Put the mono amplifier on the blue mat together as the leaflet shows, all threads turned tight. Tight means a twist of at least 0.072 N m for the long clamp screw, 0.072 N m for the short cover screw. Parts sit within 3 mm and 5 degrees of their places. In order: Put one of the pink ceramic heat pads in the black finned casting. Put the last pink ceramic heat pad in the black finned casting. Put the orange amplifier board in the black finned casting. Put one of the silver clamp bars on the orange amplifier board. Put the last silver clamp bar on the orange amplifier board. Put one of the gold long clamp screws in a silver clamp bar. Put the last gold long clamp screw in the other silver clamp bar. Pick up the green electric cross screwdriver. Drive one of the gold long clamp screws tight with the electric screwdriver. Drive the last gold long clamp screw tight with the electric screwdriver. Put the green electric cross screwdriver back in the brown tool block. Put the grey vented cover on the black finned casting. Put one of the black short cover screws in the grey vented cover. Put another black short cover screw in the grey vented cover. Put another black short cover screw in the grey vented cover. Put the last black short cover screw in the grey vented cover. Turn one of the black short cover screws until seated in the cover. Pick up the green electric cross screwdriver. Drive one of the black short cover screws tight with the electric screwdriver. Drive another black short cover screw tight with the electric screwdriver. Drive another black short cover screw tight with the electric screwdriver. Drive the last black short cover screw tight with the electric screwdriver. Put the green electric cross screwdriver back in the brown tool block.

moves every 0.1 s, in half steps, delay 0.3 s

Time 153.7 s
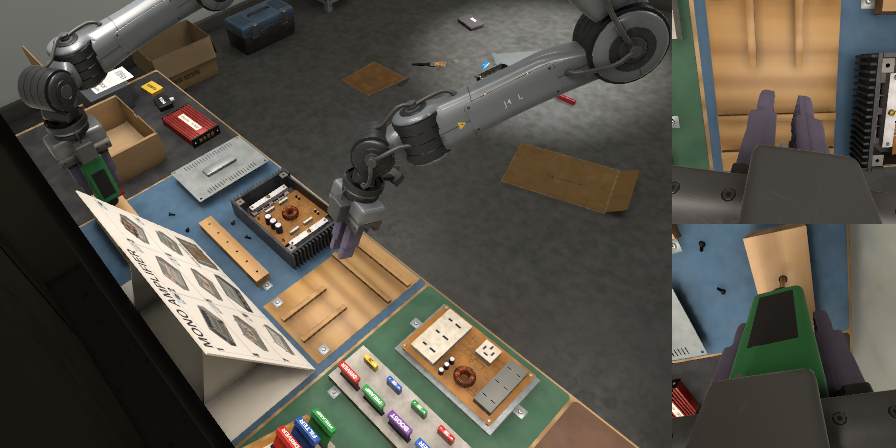C549 R373675433500600499424499435046e431606499 L490688397471594483449500586017e588597410

R500504500
hold
hold
R500500500500500500518
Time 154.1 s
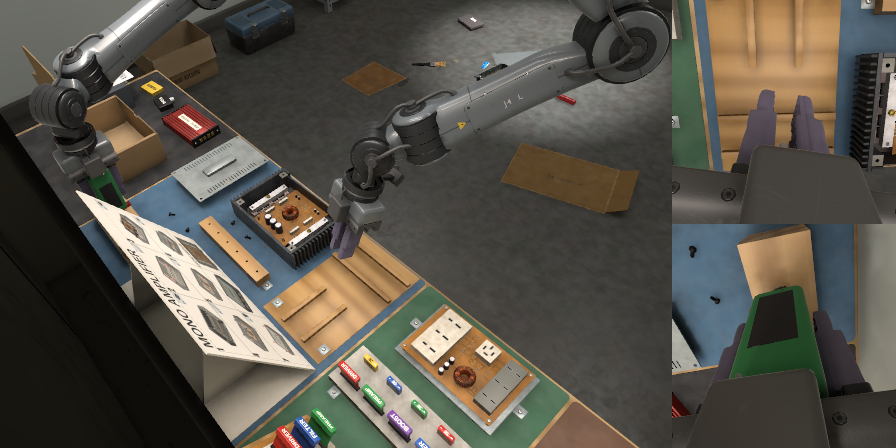C549 R373683433500600499424499435046e429605499 L490688397471594483449500586017e588597410

hold
hold
hold
hold
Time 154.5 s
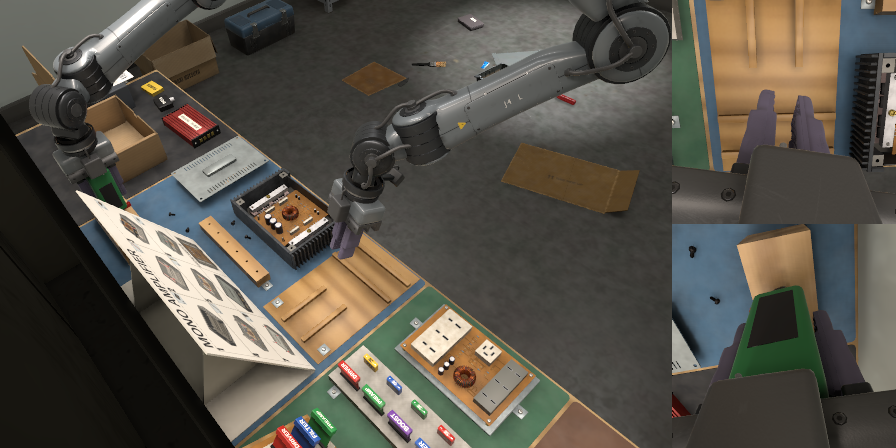C549 R373683433501600498424500435047e429605499 L490688397471594483449500586017e588597410

hold
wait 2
R500486500
R500468500
R500442500
